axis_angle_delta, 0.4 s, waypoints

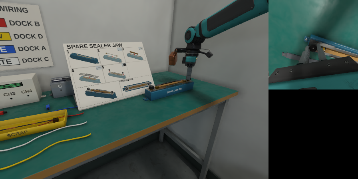R 618 -209 71, 0 0 -100, -43 90 0, 26. Camera 230 461 278, 76 -54 -37, -58 -81 -1

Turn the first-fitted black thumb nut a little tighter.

position: 0.0 0.0 0.0; rotation: 0.00 0.00 -1.00 58.8; gripper: 0.0
